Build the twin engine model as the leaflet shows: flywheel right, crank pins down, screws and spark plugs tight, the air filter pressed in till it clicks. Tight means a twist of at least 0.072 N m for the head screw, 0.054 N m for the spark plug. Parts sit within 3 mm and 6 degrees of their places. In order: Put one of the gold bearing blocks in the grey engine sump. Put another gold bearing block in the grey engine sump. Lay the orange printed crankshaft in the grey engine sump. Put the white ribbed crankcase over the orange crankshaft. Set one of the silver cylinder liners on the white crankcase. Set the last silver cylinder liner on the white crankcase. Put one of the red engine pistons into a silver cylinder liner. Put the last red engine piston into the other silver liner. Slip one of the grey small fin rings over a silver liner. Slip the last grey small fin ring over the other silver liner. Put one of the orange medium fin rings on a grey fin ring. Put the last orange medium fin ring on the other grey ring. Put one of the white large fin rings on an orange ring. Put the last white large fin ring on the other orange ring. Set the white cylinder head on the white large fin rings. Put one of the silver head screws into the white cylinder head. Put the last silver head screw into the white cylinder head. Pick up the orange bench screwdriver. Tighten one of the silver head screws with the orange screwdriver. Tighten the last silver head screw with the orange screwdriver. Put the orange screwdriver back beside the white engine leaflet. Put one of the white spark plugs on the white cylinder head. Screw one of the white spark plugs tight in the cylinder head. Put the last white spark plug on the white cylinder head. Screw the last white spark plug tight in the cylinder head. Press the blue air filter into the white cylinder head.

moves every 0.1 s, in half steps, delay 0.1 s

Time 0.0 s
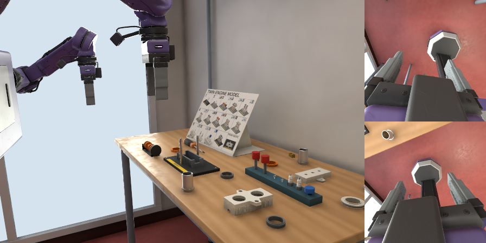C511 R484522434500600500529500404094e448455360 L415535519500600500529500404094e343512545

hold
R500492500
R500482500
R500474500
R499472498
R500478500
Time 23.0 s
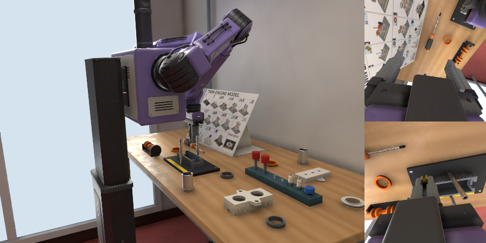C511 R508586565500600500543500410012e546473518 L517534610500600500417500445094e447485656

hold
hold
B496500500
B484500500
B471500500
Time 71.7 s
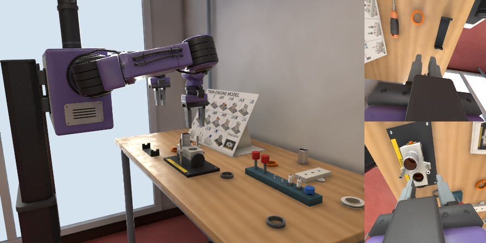C511 R519567542500600501590500543048e513498459 L471551605500600500409500459018e391495631

R646532430e508534454
R646532430e506534466
R646532430e504532479
R645532431e502534487
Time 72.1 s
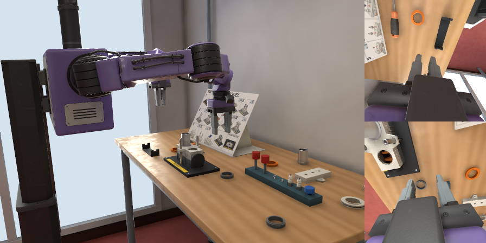C511 R544573530499600500590501543048e515504453 L471551606500600500409500459018e391495631

R638528435e501532502
R625526440e501530513
R598522453e500524521
R571514466e498518520 Le498504501
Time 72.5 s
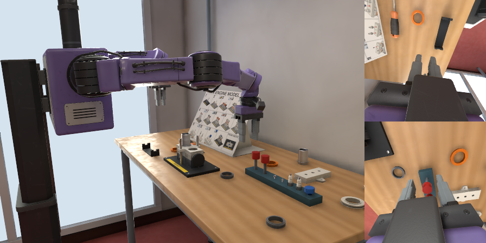C511 R563577520499600500590501543048e515509454 L471551605500600500409500459018e391495631

R539508484
R518502495
L499500498
hold
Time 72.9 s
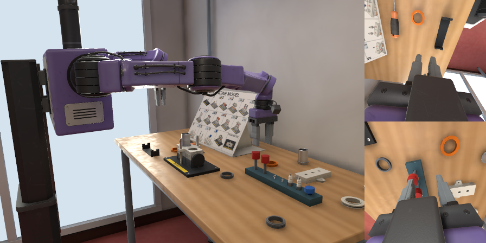C511 R570578517500600500590500543048e515510456 L471551605500600500409500459018e391495631

hold
B503500500
B513500500
B528500500
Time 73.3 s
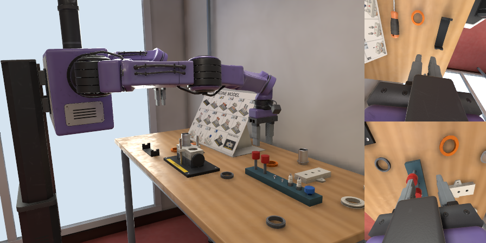C511 R572577518501600501590499543048e516510457 L473550606501600500409501459018e393495632

B542500500
B552500500
B559500500
B562500500
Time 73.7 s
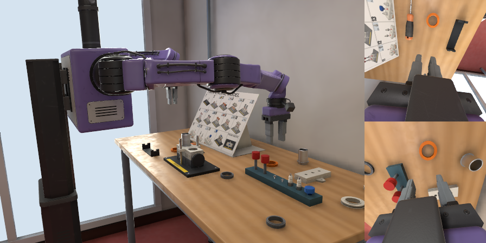C511 R590578527500600500590500543048e534510466 L491551615500600500409500459018e411495641

B561500500
B555500500
B546500500
B534500500
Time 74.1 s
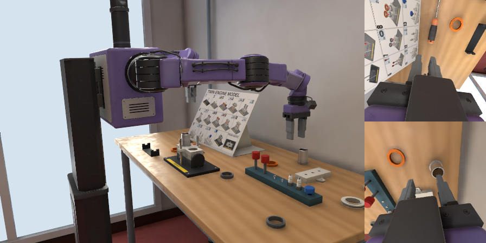C511 R613579539500600500590500543048e555510476 L514551627500600500409500459018e431495652

B520500500
hold
hold
hold
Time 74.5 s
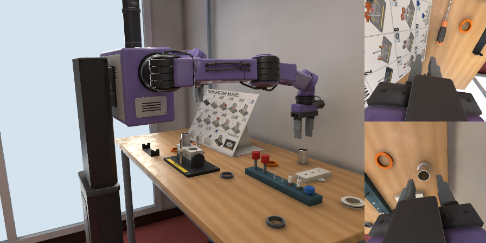C511 R615578540500600500590500543048e560510478 L516551628500600500409500459018e436495654

hold
hold
R504514500500500500506
R502524496
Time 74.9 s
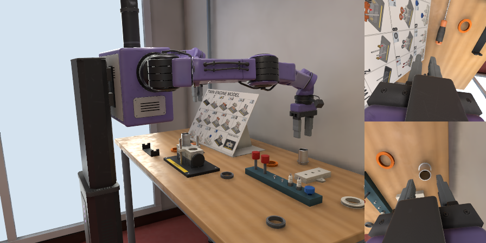C511 R616579540500600500590500543054e560510478 L516551628500600500409500459018e436495654

R500530496500500500500
R500526496
R502518499498500501500
R502510499
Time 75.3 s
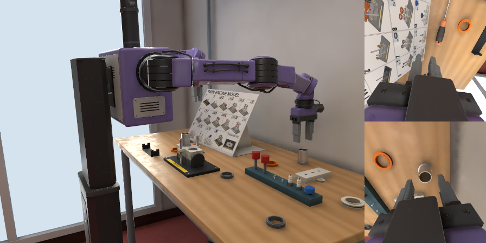C511 R616583539500600500590500543054e559512479 L516551628500600500409500459018e436495654

hold
hold
hold
hold
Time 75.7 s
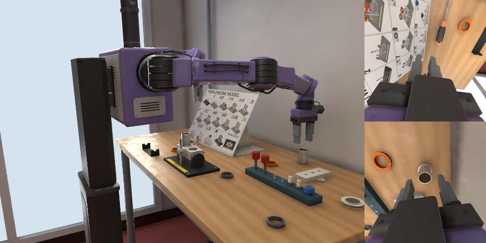C511 R616584539500600500590501543054e559513479 L516551628500600500409500459018e436495654

R501518495
R503536489502500499500
R502554487
R502558492
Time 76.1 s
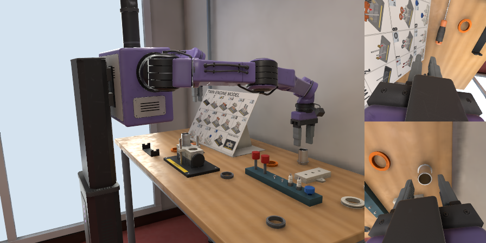C511 R616588538500600500590500543054e559514479 L516551628500600500409500459018e436495654

R500556496
R500546500
R498528501
R500512500
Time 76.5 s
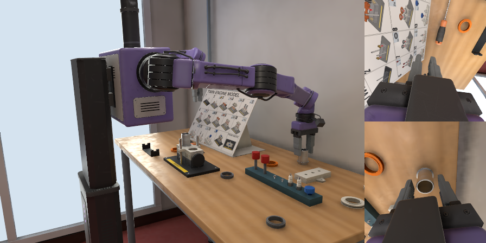C511 R616597538500600500590500543054e559518481 L516551628500600500409500459018e436495654

hold
hold
hold
R500500500500500500460
R500500500500500500460
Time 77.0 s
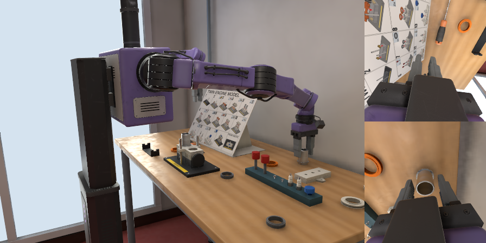C511 R616597538500600500590500543053e559518481 L516551628500600500409500459018e436495654

R500500500500500500461
hold
R493490500
R482470501e505484476
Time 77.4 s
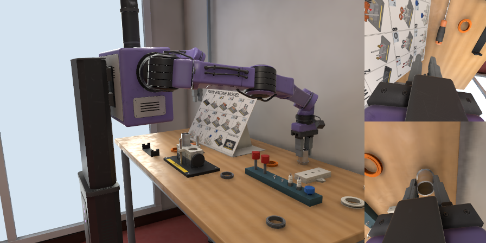C511 R616597538500600500590500543035e559518481 L516551628500600500409500459018e436495654

R452456500e508472445
R408452497e506464418
R368460495e502464407
R346464496
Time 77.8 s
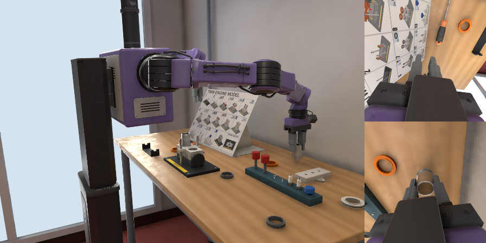C511 R604590538501600501590499543035e560513469 L516551628500600500409500459018e436496654

R338466496
R337468497
R337468497e492470458
R337468497e493474467
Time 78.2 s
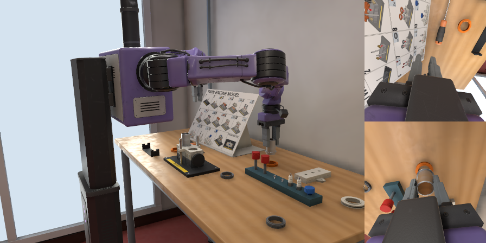C511 R577584537501600501590499543035e558506458 L516551628500600500409500459018e436495654

R336468495e495476482
R336468495e497474495
R337468497e500472512
R337468497e502472524
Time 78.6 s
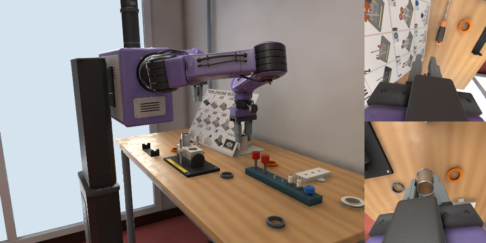C511 R546578537501600501590499543035e558502456 L516551628500600500409500459018e436495654

R338468499e504468539
R338468496e503464554
R343470496e501462571
R352476495e500464581
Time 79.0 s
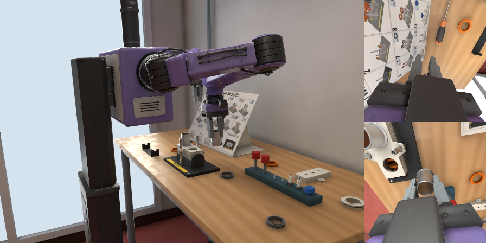C511 R522573537501600500590499543035e558496464 L516551628500600500409500459018e436495654

R381492497
R423516498
R463526500
hold
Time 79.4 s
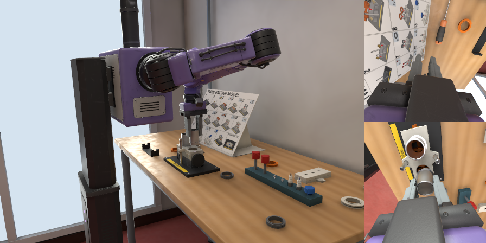C511 R507574536500600500590500543035e558494475 L516551628500600500409500459018e436495654

hold
R499502498
hold
hold
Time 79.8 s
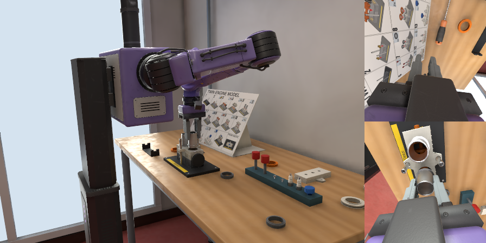C511 R506575536500600500590500543035e558494475 L516551628500600500409500459018e436495654

hold
R500504500
R500510500497498499500
R500514500
R500514500
